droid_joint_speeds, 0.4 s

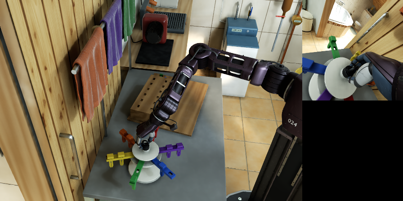R joints 102 74 -123 97 56 -45 63, 512 -414 155, 0 0 -100, 94 -35 0, 16, tips 8 27 103, 20 59 105, 5 52 104, -9 35 47, -18 35 43. Torso joints 750. Base. Camera 1052 213 1093, -51 -57 -65, -75 66 2

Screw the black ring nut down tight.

[-0.03, -0.05, 0.04, 0.02, -0.08, -0.19, 0.31, 1.00, 0.005, 0.000, 0.001, 0.000, -0.004, 0.000, 0.001, 0.004, 0.005, 0.000, 0.000, 0.000, 0.000, 0.000, 0.000, 0.000, 0.000, 0.000, 0.000]
